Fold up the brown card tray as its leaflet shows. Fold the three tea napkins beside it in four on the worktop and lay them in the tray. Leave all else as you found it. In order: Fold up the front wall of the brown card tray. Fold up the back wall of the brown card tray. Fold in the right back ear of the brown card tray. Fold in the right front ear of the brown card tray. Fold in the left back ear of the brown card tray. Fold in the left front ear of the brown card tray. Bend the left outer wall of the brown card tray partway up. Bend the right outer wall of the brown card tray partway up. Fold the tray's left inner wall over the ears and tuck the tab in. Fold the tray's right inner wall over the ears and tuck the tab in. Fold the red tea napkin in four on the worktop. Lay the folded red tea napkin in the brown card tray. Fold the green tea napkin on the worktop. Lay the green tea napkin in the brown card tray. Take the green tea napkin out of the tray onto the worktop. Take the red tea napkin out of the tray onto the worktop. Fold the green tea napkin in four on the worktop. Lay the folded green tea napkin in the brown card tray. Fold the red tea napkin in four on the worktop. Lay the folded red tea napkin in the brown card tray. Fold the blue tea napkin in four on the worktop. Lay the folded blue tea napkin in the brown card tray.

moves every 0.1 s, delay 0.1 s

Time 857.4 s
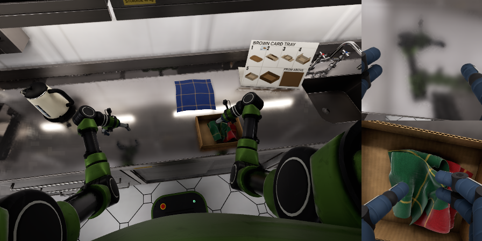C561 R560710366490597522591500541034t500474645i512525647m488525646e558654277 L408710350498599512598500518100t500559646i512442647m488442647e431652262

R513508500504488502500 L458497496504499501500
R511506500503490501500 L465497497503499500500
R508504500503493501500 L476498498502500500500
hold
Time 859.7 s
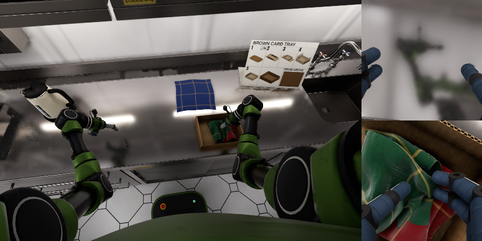C561 R566721367489597522579495562025t500478645i512521646m488521647e561651284 L393710349497599517598500518100t500559646i512442647m488442647e425651264

Rt500505500i500494500m500494500
Ri500494500m500495500
Rt500505500i500495500m500494500
Rt500505500i500494500m500494500
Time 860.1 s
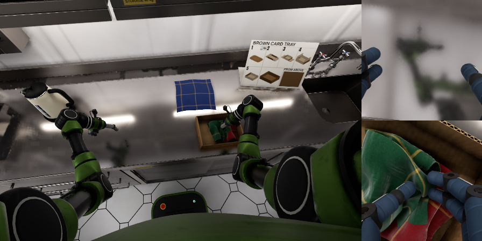C561 R566721367489597522579495562013t500485645i512514647m488514647e561651284 L393710349497599517598500518100t500559646i512442647m488442647e425651264

Rt500505500i500494500m500494500
Rt500505500i500494500m500494500
Rt500505500i500494499m500494499
Rt500505500i500494499m500494499
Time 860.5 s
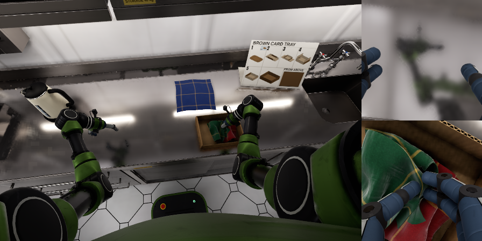C561 R566721367489597522579495562000t500490645i512508647m488507647e561651284 L393710349497599517598500518100t500559646i512442647m488442647e425651264

Rt500505500i500494500m500494500
Rt500504500
Rt500513494i500490495m500489495
Rt500526485i500480489m500480489
